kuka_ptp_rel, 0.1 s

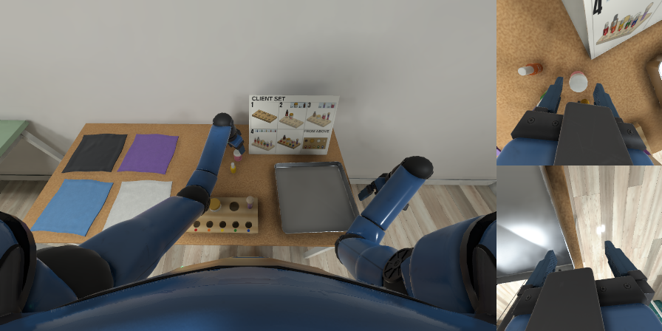R joints 43 15 100 0 -115 -43, 395 -512 116, 0 0 -100, 0 -100 0, 94. L joints -13 33 66 8 -85 -27, 662 55 94, 20 -18 -96, -65 -76 1, 60. Torso joints 715. Base. Head 0 58. Camera 100 0 827, 53 0 -85, 0 -100 0

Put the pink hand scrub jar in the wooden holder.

R: PTP_REL {A1 -0.03, A2 0.05, A3 -0.11, A4 -0.02, A5 0.04, A6 0.03}
L: PTP_REL {A1 0.01, A2 0.04, A3 -0.34, A4 0.01, A5 0.27, A6 -0.04}
